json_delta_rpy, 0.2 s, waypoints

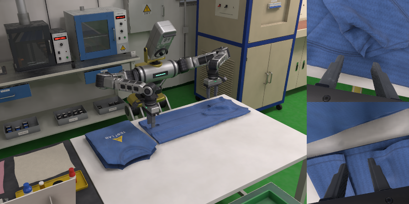R 466 -272 62, 0 0 -100, -100 1 0, 36. L 397 214 85, 0 0 -100, 4 -100 0, 50. Base. Camera 1686 -907 854, -79 43 -43, 49 87 -3

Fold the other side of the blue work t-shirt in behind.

{"left": {"position": {"x": 2.0, "y": -3.6, "z": -3.0}, "rotation": {"roll": 0.5, "pitch": 0.2, "yaw": 0.0}, "grip": 0.31}, "base": {"forward": -0.1, "left": 0.0, "turn_left": 0.0}}
